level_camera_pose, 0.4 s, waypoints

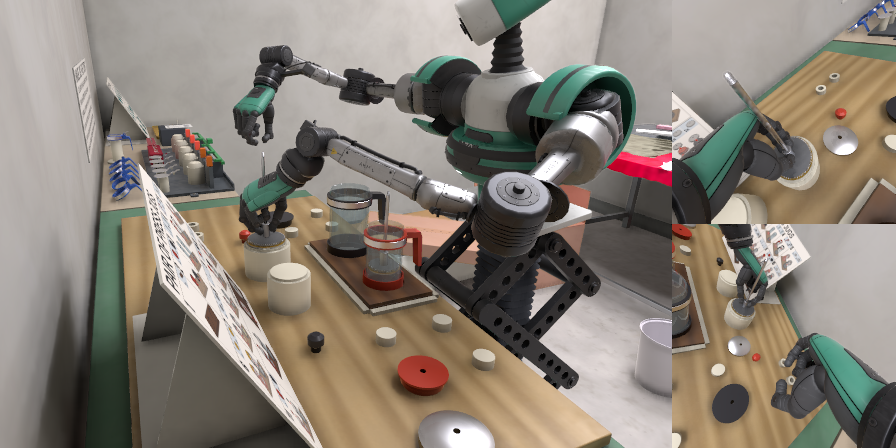R -177 242 1132, 0 100 0, -45 0 -89, 11, tips 18 28 107, 17 66 108, 7 43 74, -10 40 66, -21 39 59. L -133 348 886, 0 95 30, 100 0 2, 8, tips 16 -35 124, 24 -58 125, 7 -58 125, -10 -43 56, -22 -42 51. Base. Camera 466, 0 36 93, 100 -1 0
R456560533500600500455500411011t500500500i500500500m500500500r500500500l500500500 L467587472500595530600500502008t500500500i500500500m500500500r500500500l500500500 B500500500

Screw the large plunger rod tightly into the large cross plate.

R456561533500600500455500411012t500499499 L467588472521595522572500430000t500488496i498509497m500503499r500501500
